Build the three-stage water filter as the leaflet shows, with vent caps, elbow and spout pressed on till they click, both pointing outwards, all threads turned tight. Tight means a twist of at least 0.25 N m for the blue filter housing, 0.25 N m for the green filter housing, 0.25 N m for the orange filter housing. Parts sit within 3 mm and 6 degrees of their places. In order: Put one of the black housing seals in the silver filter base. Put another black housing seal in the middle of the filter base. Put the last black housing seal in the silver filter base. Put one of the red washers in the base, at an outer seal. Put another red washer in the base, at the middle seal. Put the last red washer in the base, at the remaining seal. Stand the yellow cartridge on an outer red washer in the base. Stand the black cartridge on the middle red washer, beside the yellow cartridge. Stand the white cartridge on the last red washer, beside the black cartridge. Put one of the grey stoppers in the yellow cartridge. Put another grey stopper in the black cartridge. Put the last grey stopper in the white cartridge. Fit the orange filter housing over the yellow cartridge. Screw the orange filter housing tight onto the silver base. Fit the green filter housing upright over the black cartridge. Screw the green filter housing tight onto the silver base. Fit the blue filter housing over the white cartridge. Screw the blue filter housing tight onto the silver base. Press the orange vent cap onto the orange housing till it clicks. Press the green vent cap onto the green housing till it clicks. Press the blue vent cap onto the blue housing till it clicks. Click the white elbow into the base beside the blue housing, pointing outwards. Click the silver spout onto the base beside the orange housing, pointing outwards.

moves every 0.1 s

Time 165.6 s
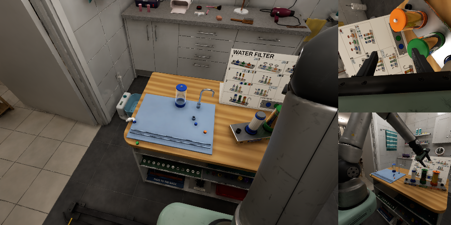C550 R630619367548575545464564432068e552524284

R498508498476476499500
R497509498477475501500e521504504
R497509498477474503500
R495510499478473505500
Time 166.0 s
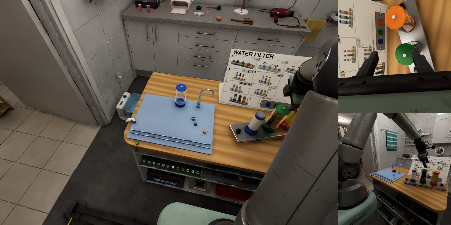C550 R629623366533590530496533406068e561526286

R497510497480473507500
R497510497482472508500
R497510497483471509500
R497509496484471510500
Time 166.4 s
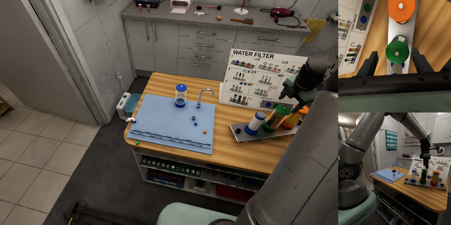C550 R627627364512599512535507407068e572532291

R497512497488475509500
R498519498493484507500
R499524499496492504500
R500525500
